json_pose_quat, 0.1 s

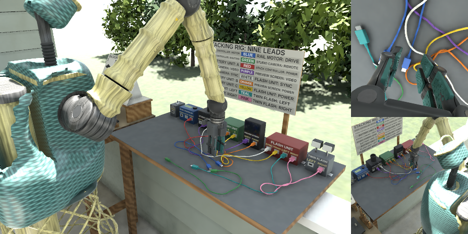R 625 -328 71, 0 0 -100, 97 -25 0, 39. Base. Camera -338 -1051 739, 64 67 -38, 71 -70 -2
{"arm": {"position": [0.625, -0.328, 0.071], "rotation": [0.001, 0.791, 0.612, 0.001], "gripper": 0.039}, "base": [0.000, 0.000, 0.000]}

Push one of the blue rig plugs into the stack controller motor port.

{"arm": {"position": [0.620, -0.335, 0.068], "rotation": [-0.001, 0.797, 0.604, 0.000]}}
